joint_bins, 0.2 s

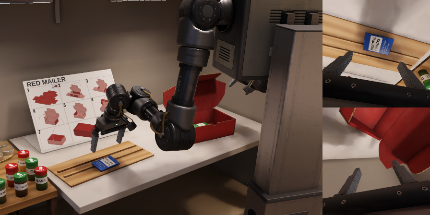R joints 7 10 -42 120 61 -70 8, 515 -160 221, 75 6 -66, 28 87 40, 76. L joints -10 8 19 115 77 -98 -64, 302 493 101, 25 14 -96, -47 88 0, 110. Torso joints 927. Base. Camera -1029 741 741, 89 -30 -34, -31 -95 5

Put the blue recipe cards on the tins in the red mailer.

128 128 127 128 130 128 127 176 128 128 129 128 128 128 127 255 128 128 128 128
